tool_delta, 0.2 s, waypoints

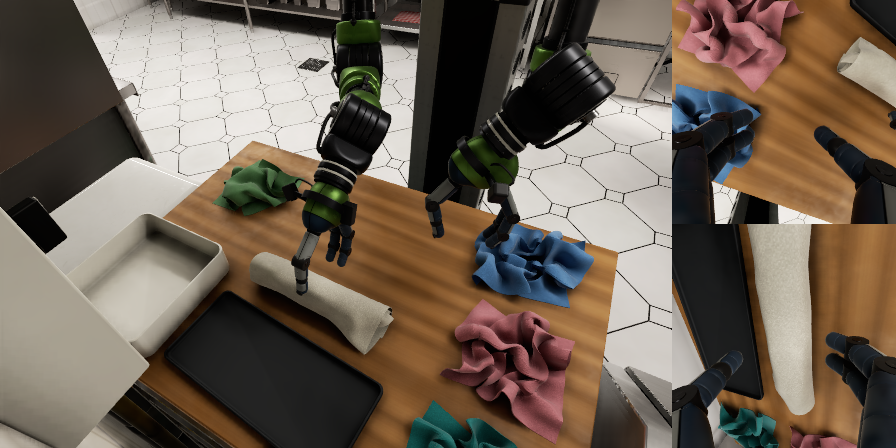R -63 518 393, -17 94 -29, 49 34 80, 82, tips 0 -51 146, 12 49 146, -12 49 147. L 164 464 412, -10 98 -18, -99 -7 14, 60, tips 0 39 145, 12 -38 147, -12 -38 147. Base. Camera 600, -5 72 69, 100 7 0

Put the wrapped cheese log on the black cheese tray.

R499503529500500499495t500502500i500498500m500498500 L500500500t500499500i500500500m500499500 B500500500
